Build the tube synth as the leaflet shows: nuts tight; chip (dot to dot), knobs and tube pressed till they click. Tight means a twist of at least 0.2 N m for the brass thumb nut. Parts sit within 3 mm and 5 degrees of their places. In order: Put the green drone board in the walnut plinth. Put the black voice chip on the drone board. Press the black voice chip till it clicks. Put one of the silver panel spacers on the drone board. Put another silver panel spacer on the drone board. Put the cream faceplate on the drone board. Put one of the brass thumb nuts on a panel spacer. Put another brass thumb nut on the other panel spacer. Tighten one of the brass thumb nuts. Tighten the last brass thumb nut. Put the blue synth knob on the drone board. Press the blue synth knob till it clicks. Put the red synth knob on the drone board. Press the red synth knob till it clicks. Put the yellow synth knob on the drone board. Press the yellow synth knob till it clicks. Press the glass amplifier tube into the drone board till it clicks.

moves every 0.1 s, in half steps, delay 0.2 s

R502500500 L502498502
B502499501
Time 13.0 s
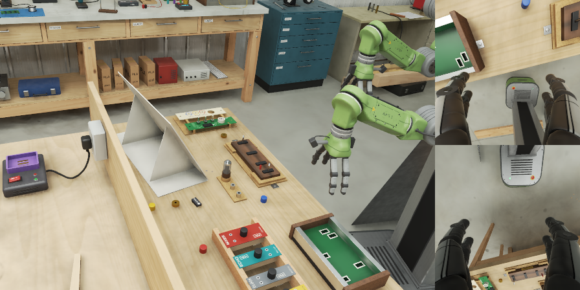C533 R648653592500600501516501401126t518426647i518574647m482574647r482426647e717618613 L602672489500600500485500599126t518574647i518426647m482426647r482574647e675629504

R502498502 B508495504
B516489508
B524484512
B532479516
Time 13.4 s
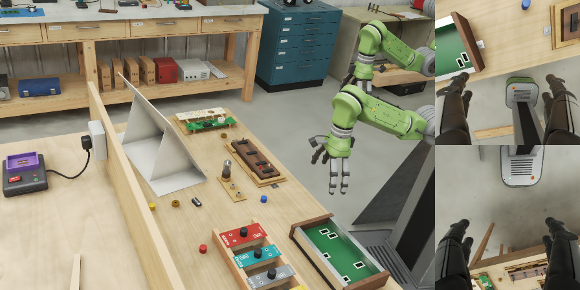C533 R647653592500600501517501401126t518426647i518574647m482574647r482426647e716618613 L601672489500600500484500599126t518574647i518426647m482426647r482574647e674629504

B539475520
B545471523
B550469525
B553466526
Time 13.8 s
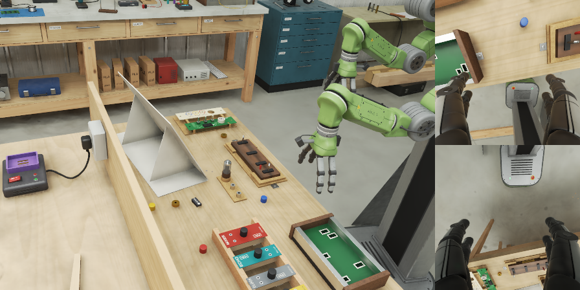C533 R632653595500600501521501402126t518426647i518574647m482574647r482426647e700618618 L592672489500600500480500598126t518574647i518426647m482426647r482574647e663629507

B556465528
B557464529
B557464529
B555465527
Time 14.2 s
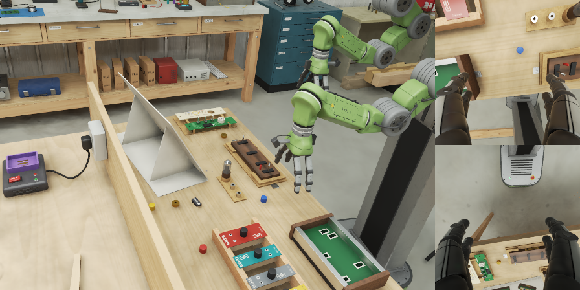C533 R606653596500600501528501404126t518426647i518574647m482574647r482426647e672618625 L574672488500600500473500596126t518574647i518426647m482426647r482574647e644629511

L504498499 B553467526
B549469525
B544472522
B538476519
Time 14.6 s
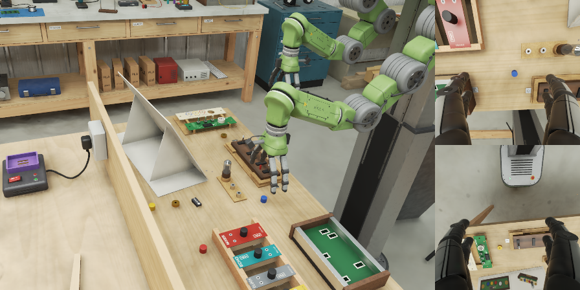C533 R575653596500600500537500407126t518426647i518574647m482574647r482426647e643618629 L553672485500600500464500593126t518574647i518426647m482426647r482574647e624629514

B531480516
B524484512
B515490508
B507495504
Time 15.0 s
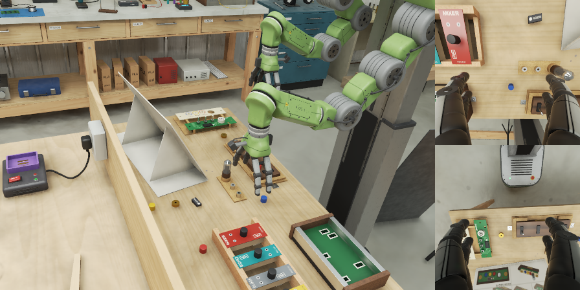C533 R557653594500600501542500409126t518426647i518574647m482574647r482426647e621618631 L541672482500600500459500591126t518574647i518426647m482426647r482574647e609630515

hold
hold
hold
hold
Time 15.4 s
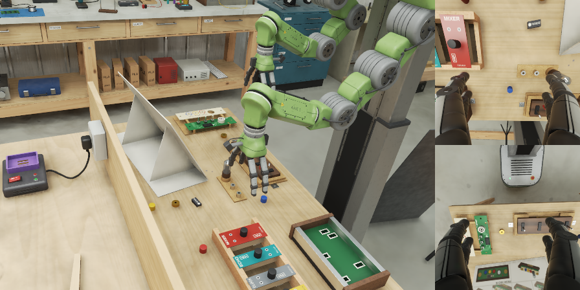C533 R554653594500600501542500409126t518426647i518574647m482574647r482426647e616618632 L539672482500600500458500591126t518574647i518426647m482426647r482574647e606630516

hold
hold
hold
hold
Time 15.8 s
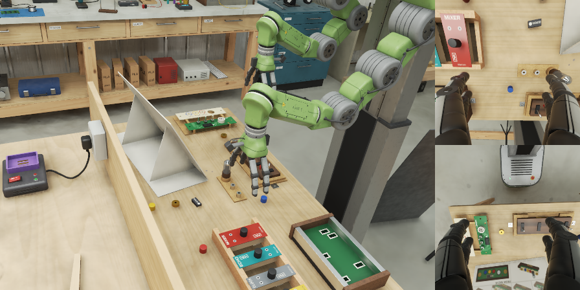C533 R555653593500600501542501409126t518426647i518574647m482574647r482426647e616618632 L539672482500600500458500591126t518574647i518426647m482426647r482574647e605629515

hold
hold
R502502502 L502502502
R500514500e498514498 L500514500e498512498
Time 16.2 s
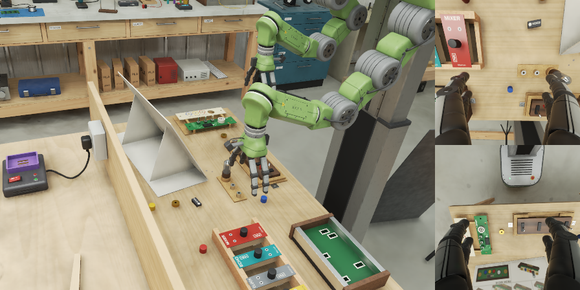C533 R555653594500600501542500409126t518426647i518574647m482574647r482426647e616618632 L539672482500600500458500591126t518574647i518426647m482426647r482574647e606629516

R500530500e498532498 L500530500e498530498
R502546502e498546498 L502544502e500544500
R502552502e500552500 L502550502e500546500
R502550502e498550498 L502548502e500544500
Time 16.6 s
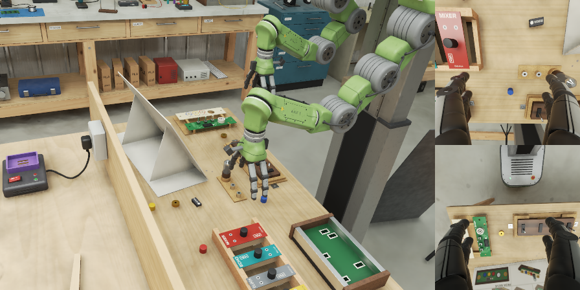C533 R555658593500600501542500409126t518426647i518574647m482574647r482426647e616621632 L539677482500600500458500591126t518574647i518426647m482426647r482574647e605632515

R502540500e498542498 L502540502e498542500
R502526502e498528498 L502526502e496536499
hold
hold
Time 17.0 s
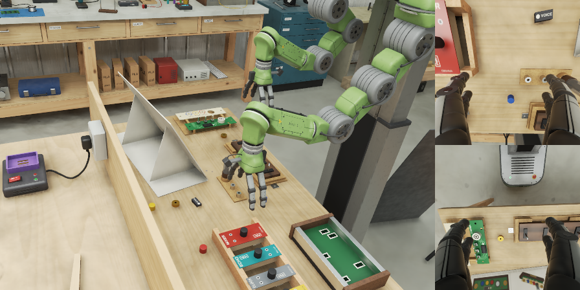C533 R555667593500600501542501409126t518426647i518574647m482574647r482426647e616631632 L539687482500600500458500591126t518574647i518426647m482426647r482574647e606642516

hold
L502500502
hold
R494504503t500504500i500496500m500496500r500504500 Lt500495500i500505500m500505500r500495500
R475514509t500510500i500490500m500490500r500510500 Lt500490500i500510500m500510500r500490500
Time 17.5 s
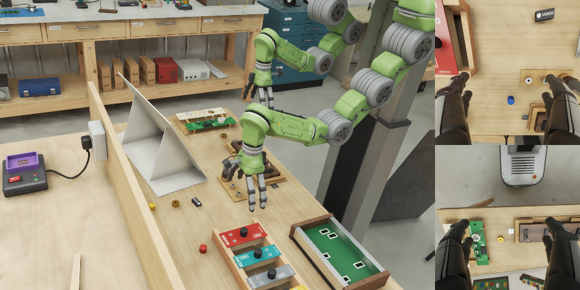C533 R555668594500600501542501409126t518426647i518574647m482574647r482426647e616633632 L539687482500600500458500591126t518574647i518426647m482426647r482574647e606644516

R452528515t500512500i500488500m500488500r500512500 Lt500488500i500512500m500512500r500488500
R429542522500498500500t500510500i500489500m500489500r500511500e457522478 Lt500490500i500511500m500511500r500489500
R411550527t500507500i500489500m500489500r500511500e447514477 Lt500493500i500511500m500511500r500489500
R402554531t500505500i500489500m500489500r500511500e439518479 Lt500495500i500511500m500511500r500489500e498498498
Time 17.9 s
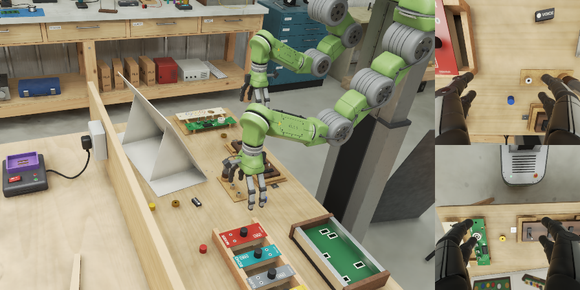C533 R550671595500600501542500409113t518435647i518565647m482565647r482436647e613635630 L539687482500600500458500591113t518565647i518435647m482435647r482565647e605644516

R402554531498498502500t500505500i500489500m500489500r500511500e434520482 Lt500495500i500511500m500511500r500489500
R404552530t500506500i500489500m500489500r500511500e432524486 Lt500494500i500511500m500511500r500489500e498500498
R416548528t500507500i500489500m500489500r500511500e437520491 Lt500493500i500511500m500511500r500489500e498498498
R433536523t500508500i500496500m500496500r500504500 Lt500492500i500511500m500511500r500489500
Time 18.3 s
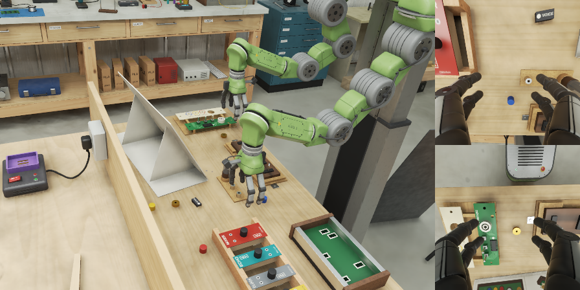C533 R533681600502600500544500410094t518443647i518553647m482553647r482447647e600638625 L539687482500600500458500591094t518557647i518447647m482447647r482553647e605645516

R456524516t500509500i500496500m500496500r500504500 Lt500491500i500512500m500512500r500488500
R481510508t500509500i500497500m500497500r500503500 Lt500491500i500512500m500512500r500488500
Rt500499500i500496500m500496500r500504500 Lt500491500i500512500m500512500r500488500
Rt500502500i500489499m500489499r500511499 Lt500491500i500505500m500505500r500495500
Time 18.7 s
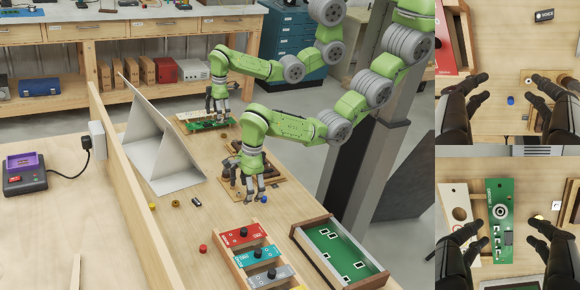C533 R516690605502600500544499410076t518451647i518543647m482543647r482457647e588641624 L539687482500600500458500591073t518548647i518459647m482459647r482541647e606645516

R502498500500498502500t500503500i500499500m500499500r500501500 Lt500488500i500506500m500506500r500494500
Rt500504499i500497499m500497499r500503499 Lt500488500
Rt500503500i500504500m500504500r500496500 Lt500498499i500506499m500506499r500494499
R502500502 Lt500498500i500501500m500501500r500499500
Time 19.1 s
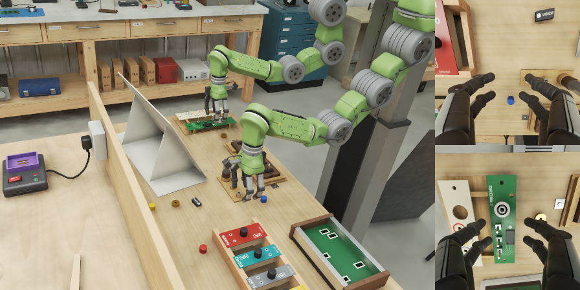C533 R515691605500600500545500410063t518457647i518536647m482536647r482464647e588641624 L539687482500600500458500591048t518535647i518471647m482471647r482529647e606645516

Rt500501500 Lt500498499i500502499m500502499r500498499
L504496501t500492499i500506499m500506499r500494499
Lt500497500i500499500m500499500r500501500
hold
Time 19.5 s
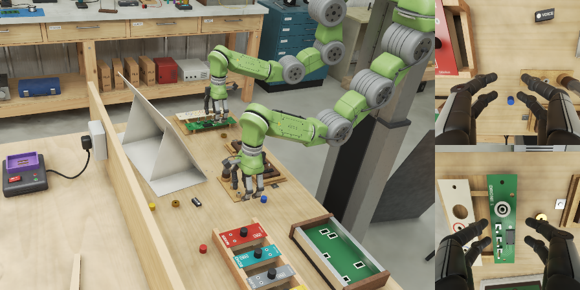C533 R515691605500600500545500411063t518460647i518539647m482539647r482461647e589641624 L539687482500600500458500591039t518530647i518475647m482475647r482525647e606645516

L502498502t500501501
hold
hold
R495512505500502500500
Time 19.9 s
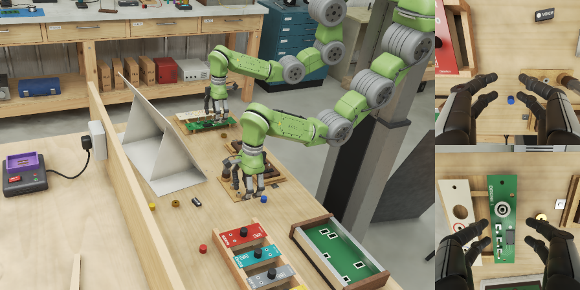C533 R515691605500600500545500411063t518460647i518539647m482539647r482461647e589641624 L539687482500600500458500591036t518526647i518474646m482474646r482526646e606645516

R488528510500504500500
R490538510
R497542507
R503530504
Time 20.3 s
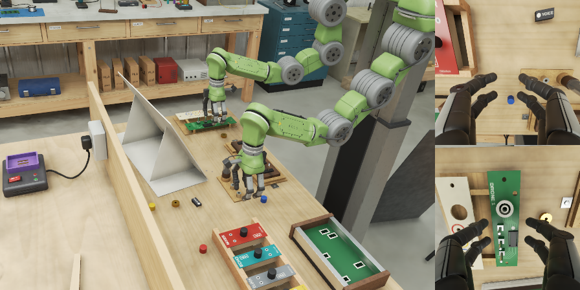C533 R513695607501600500543500410063t518460647i518539647m482539647r482461647e587642624 L539687482500600500458500591036t518526647i518474646m482474646r482526646e606645516

hold
hold
R502498500
Rt500502500i500498500m500498500r500502500
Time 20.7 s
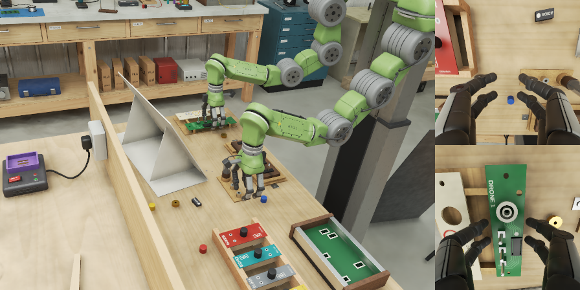C533 R513700607501600500543500410063t518460647i518539647m482539647r482461647e587644624 L539687482500600500458500591036t518526647i518474646m482474646r482526646e606645516

Rt500505500i500495500m500495500r500505500
hold
Rt500505500i500495500m500495500r500505500
Rt500505500i500495500m500495500r500505500
Rt500503499
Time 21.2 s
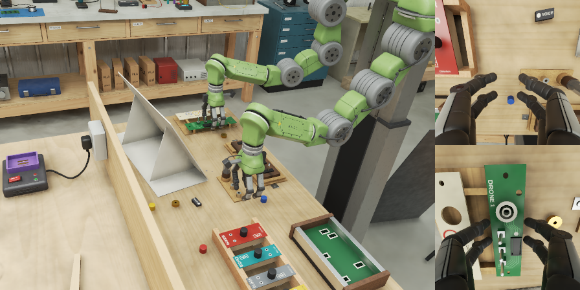C533 R513700607500600500543500410056t518464647i518536647m482536647r482464647e588644624 L539687482500600500458500591036t518526647i518474646m482474646r482526646e606645516

Rt500506499i500491499m500491499r500509499
Rt500506499i500489498m500489498r500510498
hold
R502484502t500506499i500490498m500490498
R502464500m500491498
R505452493498506500500i500491498
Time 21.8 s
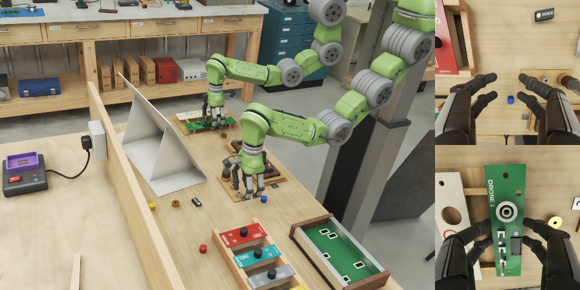C533 R513700607500600500543500410052t518466647i518534647m482534647r482466647e588644624 L539687482500600500458500591036t518526647i518474646m482474646r482526646e606645516

R511450482500512500500
R523446461500528500500
R533442437500544500500
R542456419500556500500
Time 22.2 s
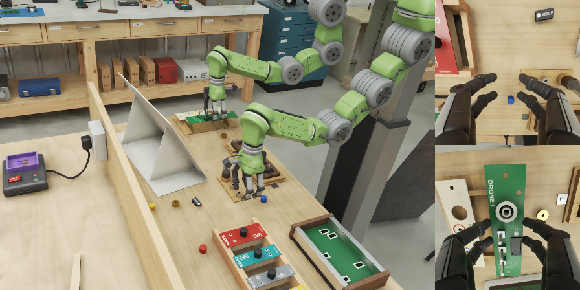C533 R514690605500600500538500407052t518466647i518533646m482534646r482466647e588642624 L539687482500600500458500591036t518526647i518474646m482474646r482526646e606645516

R548474408500562498500
R551490403500566498500
R551496401500568498500
R551500401498570498500
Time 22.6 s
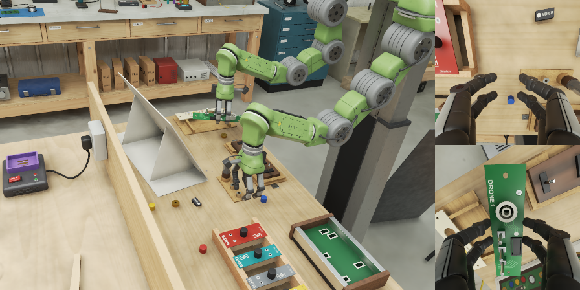C533 R522683587499600500497500400052t518466647i518534646m482534646r482466647e590641620 L539687482500600500458500591036t518526647i518474646m482474646r482526646e606645516

R551498401498568498500e500502465
R551498403498568498500e499496462
R551498403498568500500e496498458
R549502405498566500500e496504456 Le498502498
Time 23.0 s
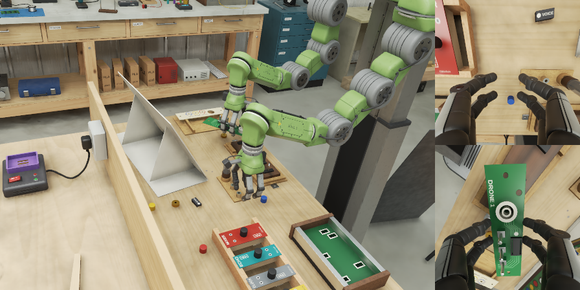C533 R533683566500600501450501414052t518466647i518534646m482534646r482466647e590643613 L539687482500600500458500591036t518526647i518474646m482474646r482526646e606644516

R546504410498564500500e495504454 Le498496498
R539506426498552498500
R530506445498538498500
R517502470498522500500
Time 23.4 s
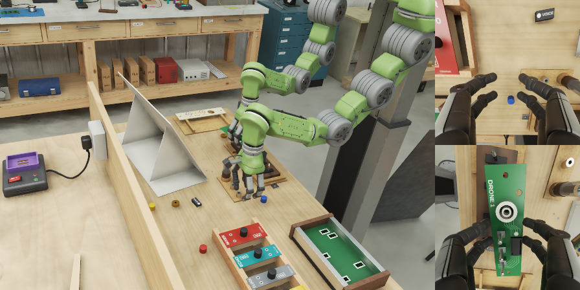C533 R542684547500600501416500446052t518466647i518533646m482534646r482466647e590643604 L539687482500600500458500591036t518526647i518474646m482474646r482526646e606645516

R506500491
R502498502498502500500
hold
hold
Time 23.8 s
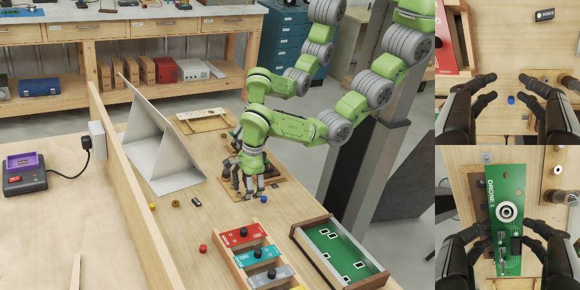C533 R545685541500600500409500458052t518466647i518533646m482534646r482466647e590644600 L539687482500600500458500591036t518526647i518474646m482474646r482526646e606645516

R519502513500498498500
R539508525
R544518528500498498500
R535524522
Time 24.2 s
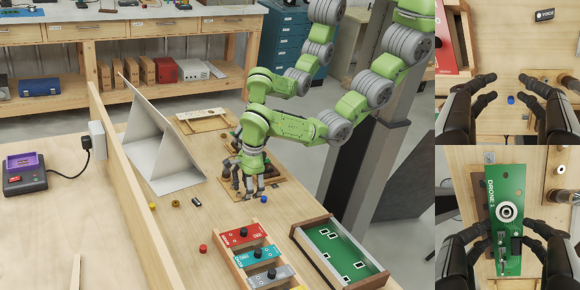C533 R546685542500600500409500458052t518466647i518533646m482534646r482466647e591644601 L539687482500600500458500591036t518526647i518474646m482474646r482526646e606645516

R521526512
R507522507
R500514502
hold
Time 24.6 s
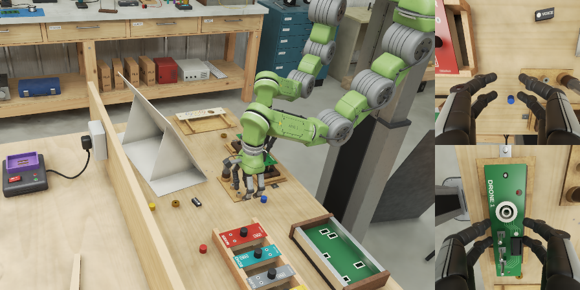C533 R554690546501600500410501457052t518466647i518533646m482534646r482466647e596649606 L539687482500600500458500591036t518526647i518474646m482474646r482526646e606645516

hold
hold
hold
R502498502
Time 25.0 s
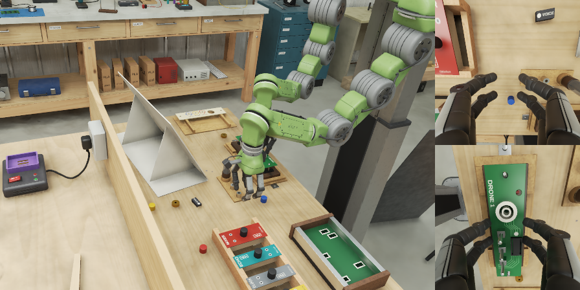C533 R553691546501600500410501457052t518466647i518533646m482534646r482466647e596650607 L539687482500600500458500591036t518526647i518474646m482474646r482526646e606644516

R503498504
hold
hold
R502502502
R502504502
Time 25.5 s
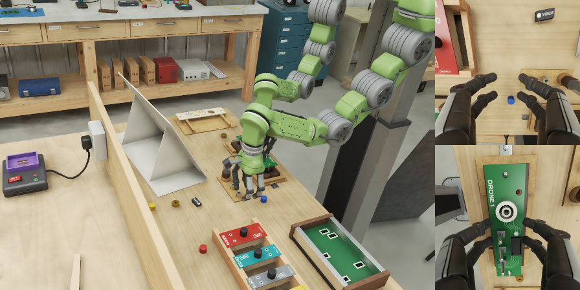C533 R554691546501600500410501457052t518466647i518533646m482534646r482466647e596650607 L539687482500600500458500591036t518526647i518474646m482474646r482526646e606645516

R500504502
hold
hold
R502496502
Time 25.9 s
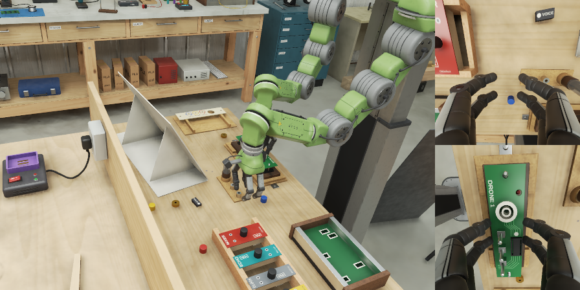C533 R554692546501600500410501457052t518466647i518533646m482534646r482466647e596650607 L539687482500600500458500591036t518526647i518474646m482474646r482526646e606645516

R502492500
hold
hold
hold
R500502502
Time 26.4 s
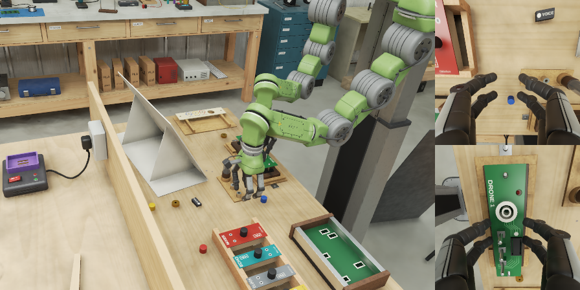C533 R554691546501600500410501457052t518466647i518533646m482534646r482466647e596650607 L539687482500600500458500591036t518526647i518474646m482474646r482526646e606645516

R500506502
hold
hold
hold
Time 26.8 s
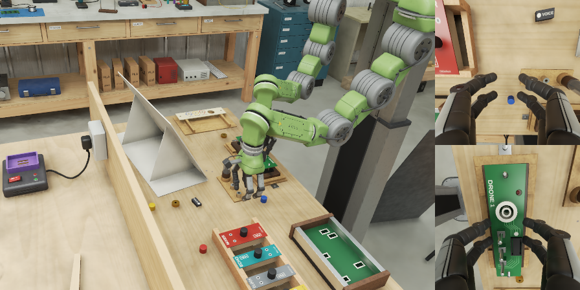C533 R554692546501600500410501457052t518466647i518533646m482534646r482466647e596650607 L539687482500600500458500591036t518526647i518474646m482474646r482526646e606645516

R502506502
R502514502
R502518502
R500516502498500502500
hold
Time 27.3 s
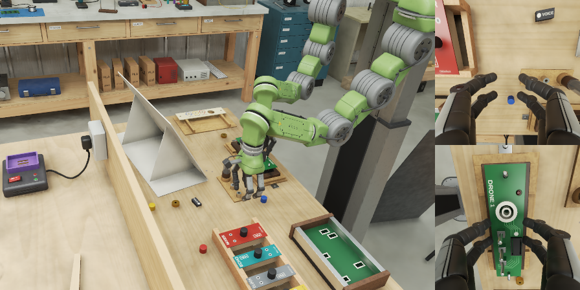C533 R554694546501600500410501457052t518466647i518533646m482534646r482466647e596651607 L539687482500600500458500591036t518526647i518474646m482474646r482526646e606645516

R502502502
hold
hold
Rt500505499i500493499m500493499r500507499
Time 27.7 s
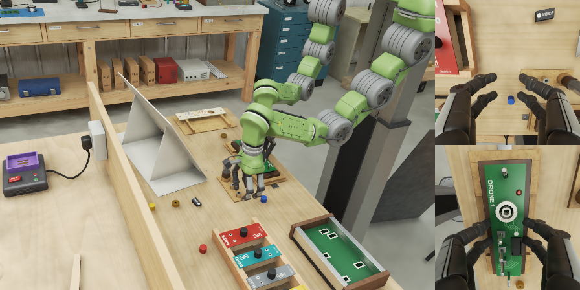C533 R554696546500600499410500457052t518466647i518533646m482534646r482466647e597652608 L539687482500600500458500591036t518526647i518474646m482474646r482526646e606645516

Rt500502500i500498500m500498500r500503500
Rt500499500i500501500m500501500r500499500
Rt500498500i500501500m500501500r500499500
Rt500498500i500502500m500502500r500498500
Rt500497500i500502500m500502500r500497500
Rt500497500i500503500m500503500r500496500
Rr500497500
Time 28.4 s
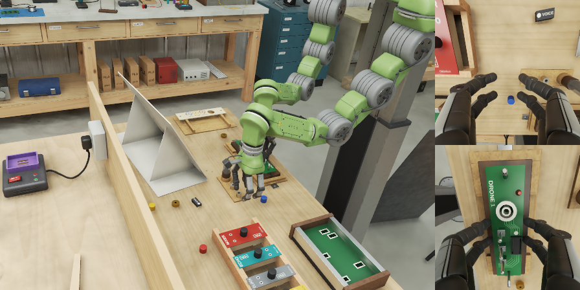C533 R554696546500600499410500457056t518464647i518536647m482536646r482464647e597652608 L539687482500600500458500591036t518526647i518474646m482474646r482526646e606645516

hold
hold
R500496502 L506496501500502500500
R500476502 L524490499500512500500
R500454502 L544484498500522500500
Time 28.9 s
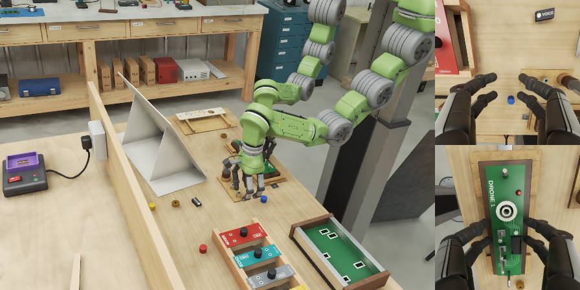C533 R554696546500600499410500457061t518461647i518538646m482538646r482461647e597652608 L539687482500600500459500591036t518526647i518474646m482474646r482526646e606645516

R503444504i500501500m500501500 L557480497500528500500
R503444504 L558478497500528500500
R502446502 L558478497500530500500
R500448502 L560478495500532500500
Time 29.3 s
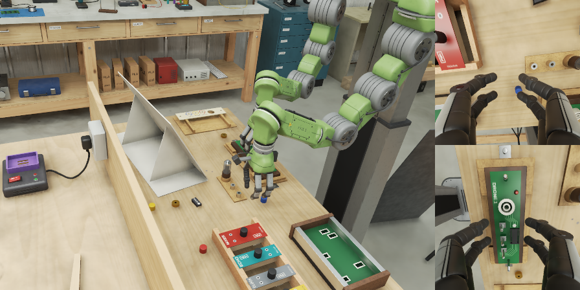C533 R554689546500600499410500457061t518461647i518538646m482538646r482461647e596649607 L547685481500600500471500596036t518526647i518474646m482474646r482526646e611647516

R500448502 L577472496500538498500
R500452502 L589468496500544498500
R502468502 L583470497500542498500
R502486502 L562476496500532498500
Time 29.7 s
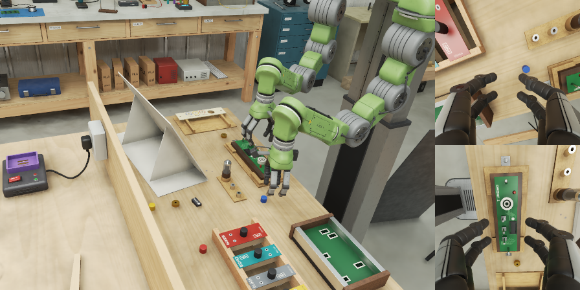C533 R553677546500600499410500457062t518461647i518539646m482539646r482461647e595642605 L562679480499600500498500600036t518526647i518474646m482474646r482526646e621646519

Re500484502 L534486498500518498500
hold
hold
hold
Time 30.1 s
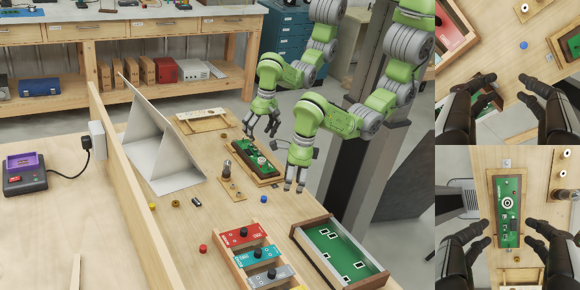C533 R554674546500600500410500457062t518461647i518539646m482539646r482461647e595638605 L573675479499600500518501598036t518526647i518474646m482474646r482526646e631641522

L502498502
hold
hold
R503498504 L503498504
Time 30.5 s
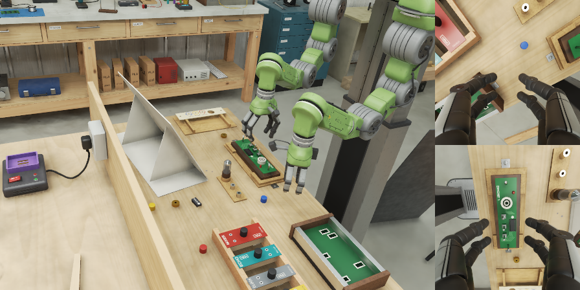C533 R553674546500600499410500457062t518461647i518539646m482539646r482461647e595637605 L573675479500600500518500598036t518526647i518474646m482474646r482526646e630640522

hold
L502500502
hold
hold
B502502500
